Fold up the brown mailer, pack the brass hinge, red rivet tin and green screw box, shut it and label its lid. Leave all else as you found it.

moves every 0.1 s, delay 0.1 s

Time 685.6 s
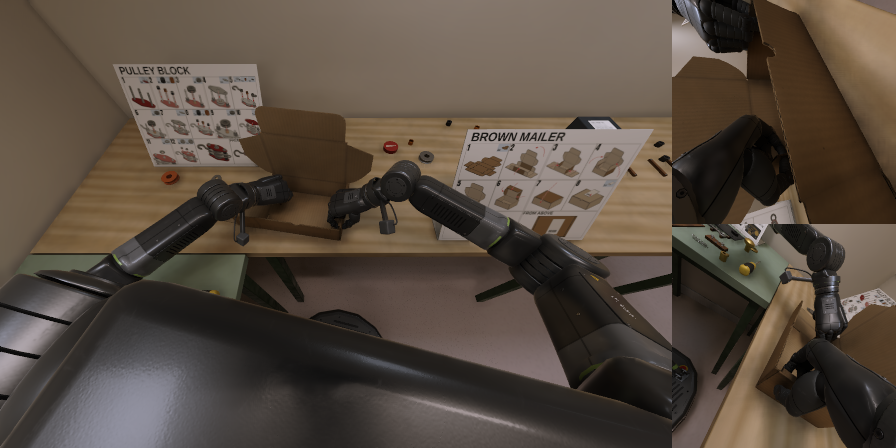C560 R505635331485599502402485514000t515536622i517556623m506546562r490543556l478541551e596594286 L457639361485574566402498480000t518463606i519450608m506455563r490457556l479458551e388601270 E514559

R499508501i501489497
R500512501t501513496i501492497m500499500
R500516500i501493498
R501519500t501513496i501493497
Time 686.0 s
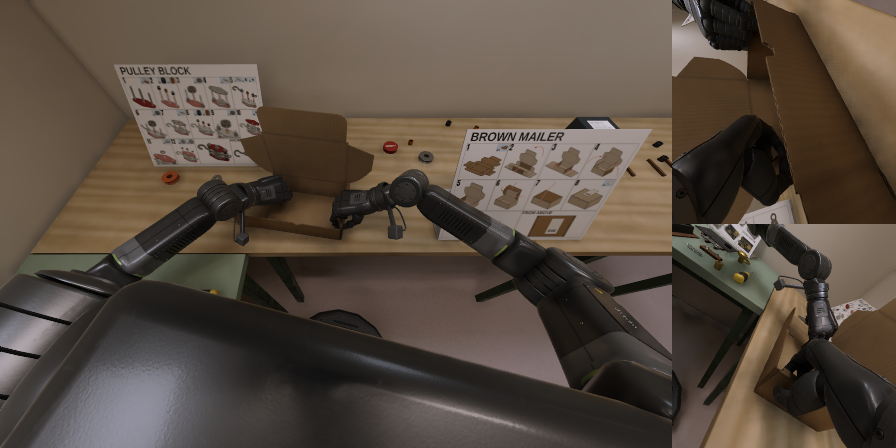C560 R505636332479598504403479514001t515535623i517554623m506547562r490543556l478541551e598597281 L457639362486573566402499480000t518463606i519450608m506455563r490457556l479458551e388601271 E514559

R501519500t501512497
hold
R501519500i501494498
hold
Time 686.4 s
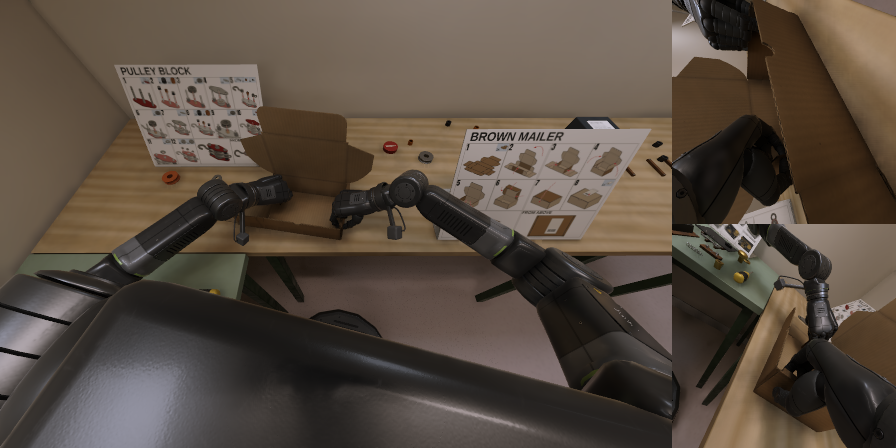C560 R504636332479598504403478513002t516533623i517553623m506546561r490543556l478541551e598598282 L457639362486573566402498480000t518463606i519450608m506455563r490457556l479458551e388601271 E514559

hold
R501515500 L499503501
R501510500 L499502501
R501506500 L500501502
R501502500 L500500502
R501502500 L500499503
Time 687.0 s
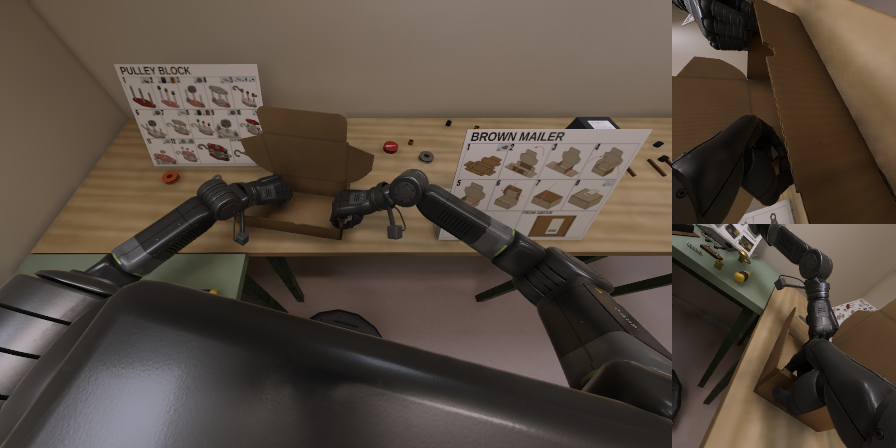C560 R505635332480598503403479514002t516534623i517554623m506546561r490543556l478541551e598597281 L457639361486574566402498480000t518463606i519450608m506455563r490457556l479458551e388601271 E514559

Rt501512496 L499498503
R501506500
R501510500
R501513500
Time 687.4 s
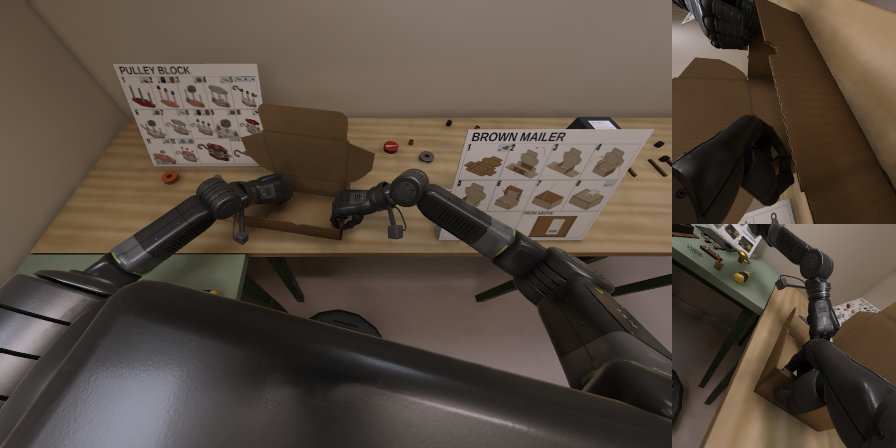C560 R505635331479598503403479514001t515534623i517554623m506546562r490543556l478541551e598597281 L457638361485574566402498480000t518463607i519450608m506455563r490457556l479458551e388601271 E514559

R501517500
R501520500
R502523500
R502523499
